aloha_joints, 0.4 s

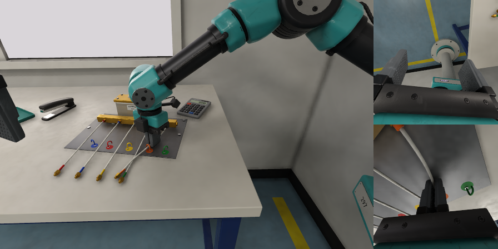R joints -15 59 73 -23 57 130, 754 -91 880, -1 0 -100, -98 19 1, 3. L joints -7 33 72 -20 78 12, 684 310 1146, 0 0 -100, 0 -100 0, 94. Camera 460 339 1243, 33 -79 -51, -92 -38 -1
[-0.126, 0.569, 1.262, -0.354, 1.370, 0.206, 1.00, -0.265, 1.025, 1.267, -0.404, 0.996, 2.273, 0.04]

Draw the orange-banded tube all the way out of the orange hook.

[-0.126, 0.569, 1.261, -0.354, 1.370, 0.205, 1.00, -0.241, 1.018, 1.233, -0.285, 0.957, 2.172, 0.00]
